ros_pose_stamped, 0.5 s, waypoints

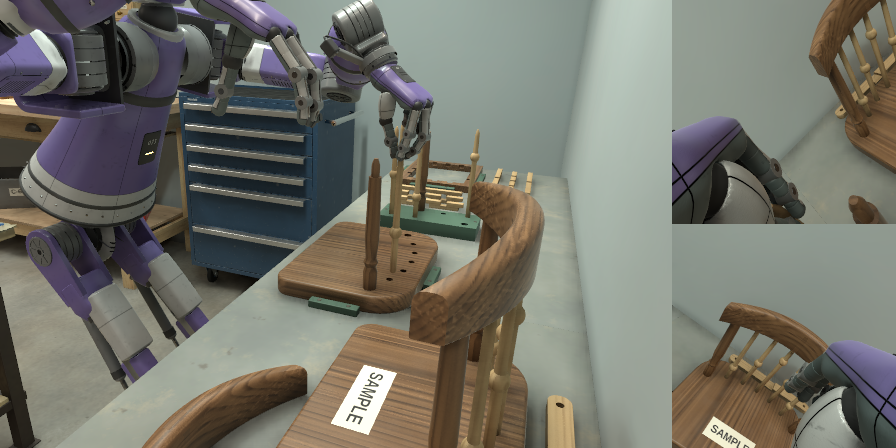R 487 -337 368, 0 0 -100, 100 -1 0, 96, tips 15 -12 123, 21 106 124, 4 106 125, -13 107 122. L 577 -33 270, 0 0 -100, -96 28 0, 0, tips 15 -36 124, 24 -50 125, 6 -53 125, -11 -42 59. Base. Camera 761 -858 448, -31 88 -35, 94 34 2
right_pose: {position: {x: 0.4872, y: -0.3371, z: 0.3679}, orientation: {x: 0.712, y: 0.703, z: 0.000, w: 0.003}}
right_gripper: {position: 0.0960}
right_thumb: {thumb_x: 0.0150, thumb_y: -0.0120, thumb_z: 0.1231}
right_index: {index_x: 0.0211, index_y: 0.1056, index_z: 0.1242}
right_middle: {middle_x: 0.0040, middle_y: 0.1063, middle_z: 0.1253}
right_ring: {ring_x: -0.0125, ring_y: 0.1067, ring_z: 0.1216}
left_pose: {position: {x: 0.5774, y: -0.0329, z: 0.2699}, orientation: {x: -0.602, y: 0.799, z: 0.000, w: 0.001}}
left_gripper: {position: 0.0004}
left_thumb: {thumb_x: 0.0153, thumb_y: -0.0365, thumb_z: 0.1243}
left_index: {index_x: 0.0236, index_y: -0.0504, index_z: 0.1254}
left_middle: {middle_x: 0.0059, middle_y: -0.0535, middle_z: 0.1253}
left_ring: {ring_x: -0.0105, ring_y: -0.0416, ring_z: 0.0586}
base: {forward: 0.0000, left: 0.0000, turn_left: 0.000}

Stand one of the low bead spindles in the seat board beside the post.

right_pose: {position: {x: 0.4868, y: -0.3375, z: 0.3682}, orientation: {x: 0.707, y: 0.707, z: 0.000, w: 0.000}}
left_pose: {position: {x: 0.5767, y: -0.0367, z: 0.2668}, orientation: {x: -0.601, y: 0.799, z: 0.000, w: 0.000}}
left_gripper: {position: 0.0000}
left_thumb: {thumb_x: 0.0143, thumb_y: -0.0420, thumb_z: 0.1226}
left_index: {index_x: 0.0229, index_y: -0.0483, index_z: 0.1242}
left_middle: {middle_x: 0.0065, middle_y: -0.0499, middle_z: 0.1234}
left_ring: {ring_x: -0.0105, ring_y: -0.0416, ring_z: 0.0595}
base: {forward: -0.0006, left: 0.0000, turn_left: 0.000}
